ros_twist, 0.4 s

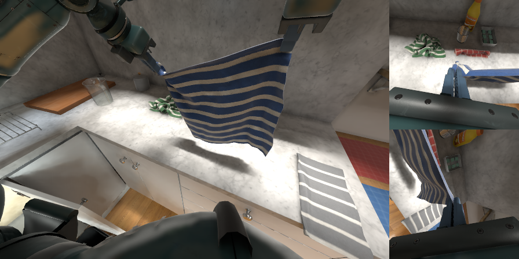R 421 -91 1320, 63 -21 -75, 74 -13 66, 2. L 493 222 1236, 62 -20 -76, -38 -92 -6, 4. Base. Head 12 42. Camera 111 17 1358, 73 15 -67, 21 -98 0

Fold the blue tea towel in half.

right_twist: {linear: {x: 0.036, y: 0.101, z: 0.089}, angular: {x: -0.05, y: -0.17, z: 0.01}}
right_gripper: {position: 0.000}
left_twist: {linear: {x: 0.003, y: 0.011, z: -0.124}, angular: {x: -0.19, y: -0.10, z: -0.23}}
left_gripper: {position: 0.004}
cmd_vel: {linear: {x: 0.000, y: 0.000}, angular: {z: 0.000}}
head: {pan: 0.00, tilt: 0.00}
